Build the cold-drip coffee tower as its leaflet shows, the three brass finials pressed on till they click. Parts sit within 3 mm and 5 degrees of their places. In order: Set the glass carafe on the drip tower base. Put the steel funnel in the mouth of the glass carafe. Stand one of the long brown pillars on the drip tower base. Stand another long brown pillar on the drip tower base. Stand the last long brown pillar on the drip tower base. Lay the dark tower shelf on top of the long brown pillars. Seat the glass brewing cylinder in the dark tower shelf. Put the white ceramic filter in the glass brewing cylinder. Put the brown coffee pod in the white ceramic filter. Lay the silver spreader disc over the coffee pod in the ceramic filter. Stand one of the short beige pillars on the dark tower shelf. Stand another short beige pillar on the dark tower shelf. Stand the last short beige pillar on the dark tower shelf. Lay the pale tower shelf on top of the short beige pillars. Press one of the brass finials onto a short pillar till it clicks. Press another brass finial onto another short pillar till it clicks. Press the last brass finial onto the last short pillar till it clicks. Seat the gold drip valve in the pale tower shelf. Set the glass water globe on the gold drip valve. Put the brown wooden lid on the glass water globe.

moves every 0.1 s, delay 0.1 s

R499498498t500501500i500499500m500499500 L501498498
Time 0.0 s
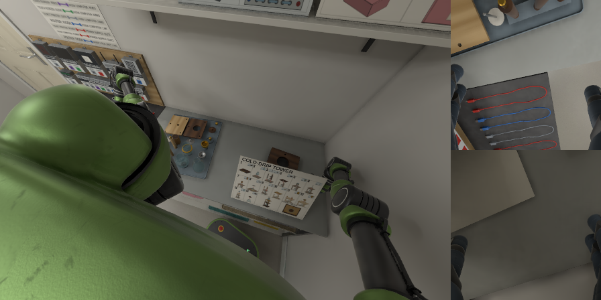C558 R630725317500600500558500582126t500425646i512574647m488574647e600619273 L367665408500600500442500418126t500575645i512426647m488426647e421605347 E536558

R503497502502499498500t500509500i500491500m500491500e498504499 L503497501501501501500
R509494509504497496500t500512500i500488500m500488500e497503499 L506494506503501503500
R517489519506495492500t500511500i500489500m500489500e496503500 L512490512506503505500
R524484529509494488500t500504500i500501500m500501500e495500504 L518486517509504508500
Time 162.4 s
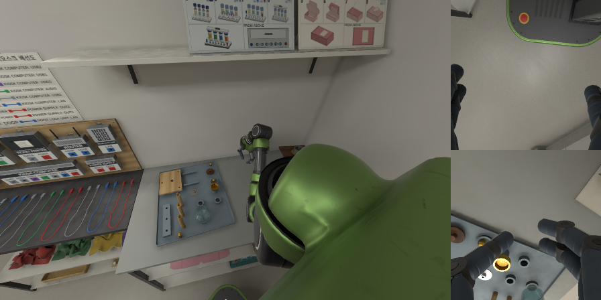C541 R529657407501600501574500433027t500478645i512521647m488521646e536649323 L457718195491599508572513431126t500575645i512426647m488426647e507630146 E453541

R437516485500495500500
R437516485500494500500
R437515485500494500500
R437515484500495501500
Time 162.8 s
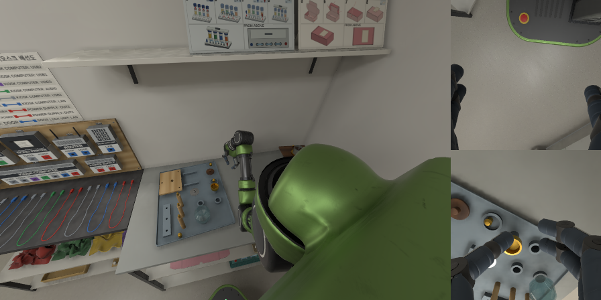C541 R507663402501600501578500438027t500478645i512521647m488521646e528652318 L457718195491599509572513431126t500575645i512426647m488426647e507630146 E453541

R437516484500495501500
R438516485500495501500
R438516485500494501500
R438516485500494500500
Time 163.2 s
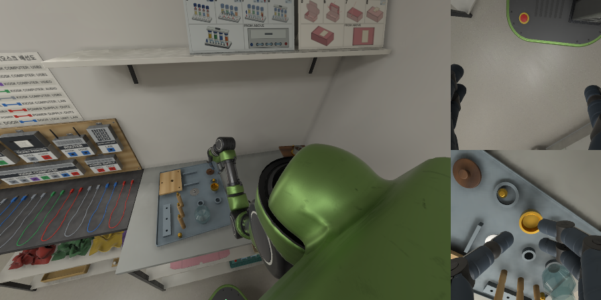C541 R485669397500600500582500443027t500478645i512521647m488521646e521653314 L457718195491599509572513431126t500575645i512426647m488426647e507630146 E453541

R438517485500495500500
R439520485500495501500
R444528486500495501500
R452537488500495501500
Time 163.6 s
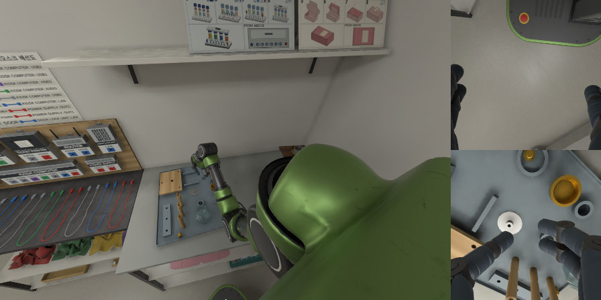C541 R463676393500600500586499448027t500478645i512521647m488521646e514653312 L457719195491599509572513431126t500575645i512426647m488426647e507630146 E453541

R465546491501496501500
R477549494501497501500
R489543496
R496532498
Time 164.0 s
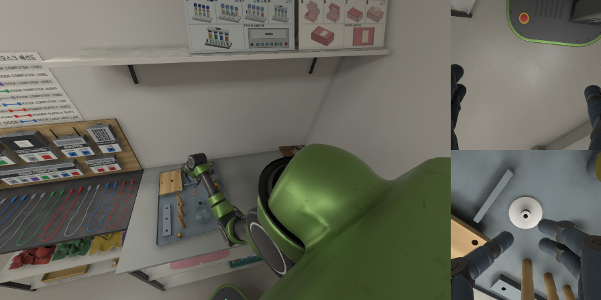C541 R453693390500600500588500452027t500478645i512521647m488521646e512654309 L457719195491599509572512431126t500575645i512426647m488426647e507630146 E453541

R500518499
hold
hold
hold
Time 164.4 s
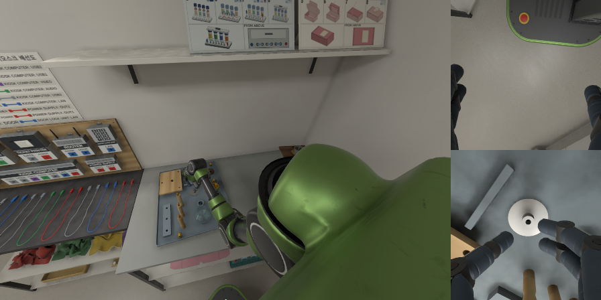C541 R453697390500600500588500452027t500478645i512521647m488521646e513654308 L457719195491599509572512431126t500575645i512426647m488426647e507630146 E453541

hold
hold
R501499500
R502499500
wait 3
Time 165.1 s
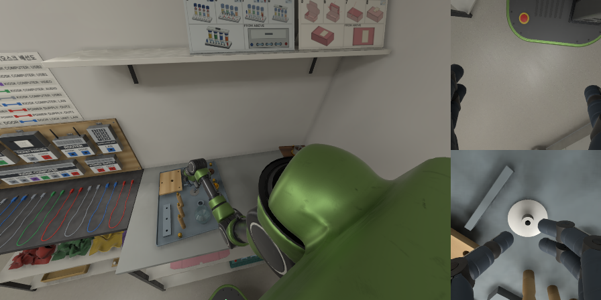C541 R454697390500600500588500452027t500478645i512521647m488521646e513654308 L457718195491599509572513431126t500575645i512426647m488426647e507630146 E453541

R500507499
R500514499
R500521499
R501522499
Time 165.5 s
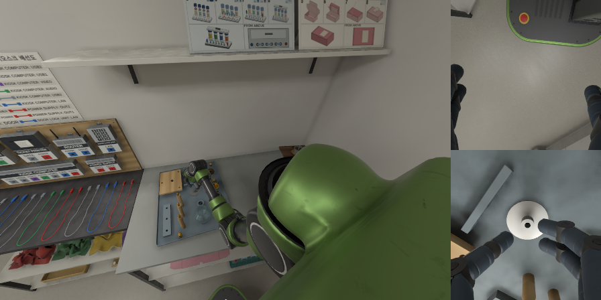C541 R453701390500600500588500452027t500478645i512521647m488521646e513654308 L457719195491599509572513431126t500575645i512426647m488426647e507630146 E453541

R501520499
R501515499500500500500
R500509500
hold
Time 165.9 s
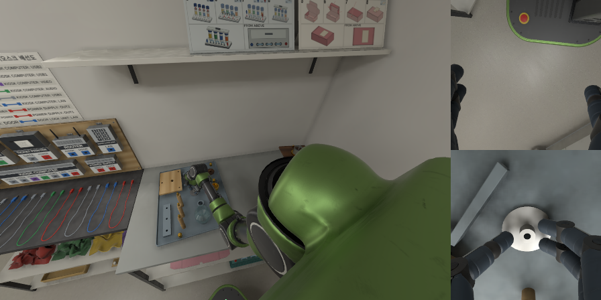C541 R454708390500600500588500452027t500478645i512521647m488521646e513654308 L457718195491599509572513431126t500575645i512426647m488426647e507630146 E453541

hold
hold
Rt500505500i500494500m500496500
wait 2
Rt500505500i500494500m500496500
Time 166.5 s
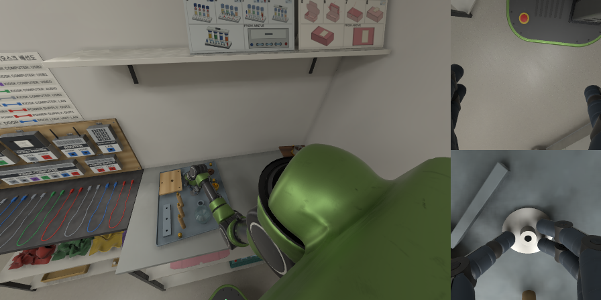C541 R453708391500600500588500452019t500482645i512517647m488518646e513654308 L457719195491599509572513431126t500575645i512426647m488426647e507630146 E453541

Rt500505500i500494500m500496500
Rt500505500
Rt500505500i500494499m500496500
Rt500499500i500500499m500496501
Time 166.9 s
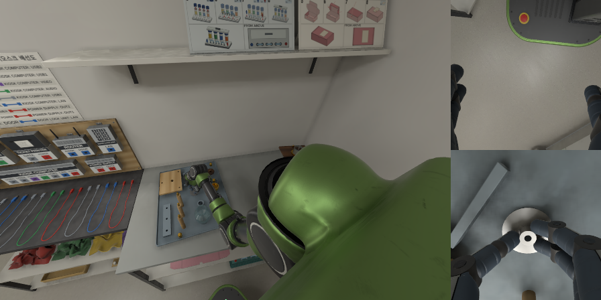C541 R454708391500600500588500452011t500486646i512513647m488515646e513654308 L457719195491599509572513431126t500575645i512426647m488426647e507630146 E453541

Rm500496500
Rt500503499i500497499m500499500
Rt500508497i500493498m500498498
Rt500510497m500497498
